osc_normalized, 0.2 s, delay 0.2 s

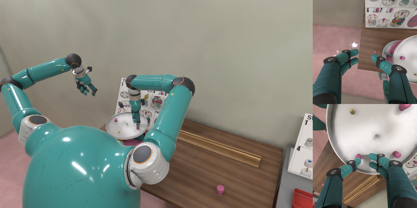R 441 28 994, -1 -1 -100, 81 59 -1, 18, tips 0 -18 146, 12 16 147, -12 17 147. L 468 325 1098, 34 6 -94, -6 -99 -9, 29, tips 0 23 145, 12 -22 146, -12 -22 147. Base. Camera -431 -471 1753, 77 34 -55, 39 -92 -3

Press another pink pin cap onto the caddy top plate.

[-0.002, 0.003, -0.020, 0.000, 0.000, 0.000, 0.71, 0.000, 0.000, 0.000, 0.000, 0.000, 0.000, 0.000, 0.000, 0.000, 0.000, 0.000, 0.000, 0.000, 0.000, 0.000, 0.54, 0.000, 0.000, 0.000, 0.000, 0.000, 0.000, 0.000, 0.000, 0.000, 0.000, 0.000, 0.000]
